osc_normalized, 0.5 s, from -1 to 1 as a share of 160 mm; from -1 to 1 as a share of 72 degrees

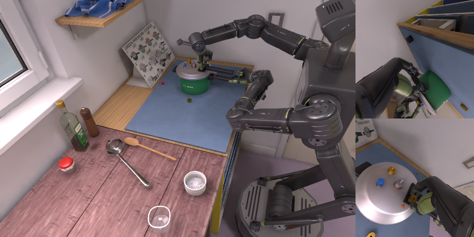R 590 -250 180, 0 1 -100, -8 -100 -1, 15, tips 12 31 124, 24 60 125, 7 61 125, -10 43 56, -22 42 51. L 419 -254 114, 95 1 -30, 7 96 27, 23, tips 15 -27 124, 24 -64 125, 6 -67 125, -10 -43 56, -22 -42 51. Base. Camera 230 899 877, 32 -67 -67, -93 -37 -7

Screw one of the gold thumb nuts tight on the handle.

[0.000, -0.003, -0.003, -0.004, -0.002, 0.033, 0.49, -0.062, -0.218, 0.078, 0.020, 0.111, 0.031, 0.004, 0.114, 0.040, 0.000, 0.000, 0.000, 0.000, 0.000, 0.000, 0.000, 0.000, 0.000, 0.000, 0.000, 0.000, 0.83, 0.000, 0.000, 0.000, 0.000, 0.000, 0.000, 0.000, 0.000, 0.000, 0.000, 0.000, 0.000, 0.000, 0.000, 0.000, 0.000, 0.000, 0.000]
